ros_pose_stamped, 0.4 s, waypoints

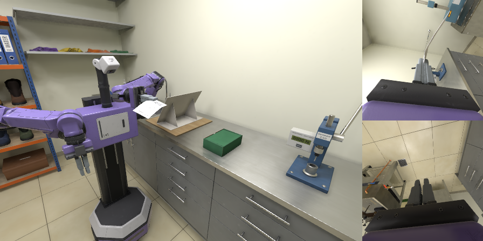R 472 -262 136, 26 -1 -97, 0 100 -1, 9. L 563 25 402, 97 25 1, 1 0 -100, 0. Base. Camera 1122 -343 579, -67 64 -37, 68 73 2
right_pose: {position: {x: 0.4721, y: -0.2618, z: 0.1355}, orientation: {x: 0.000, y: 0.991, z: -0.003, w: 0.130}}
right_gripper: {position: 0.0094}
left_pose: {position: {x: 0.5626, y: 0.0247, z: 0.4019}, orientation: {x: -0.557, y: 0.430, z: -0.434, w: 0.562}}
left_gripper: {position: 0.0000}
base: {forward: 0.0000, left: 0.0000, turn_left: 0.000}

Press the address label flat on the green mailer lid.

right_pose: {position: {x: 0.4743, y: -0.2626, z: 0.1344}, orientation: {x: 0.000, y: 0.992, z: -0.004, w: 0.129}}
right_gripper: {position: 0.0090}
left_pose: {position: {x: 0.5656, y: 0.0244, z: 0.4011}, orientation: {x: -0.557, y: 0.429, z: -0.434, w: 0.564}}
left_gripper: {position: 0.0001}
base: {forward: 0.0947, left: 0.0013, turn_left: 0.025}
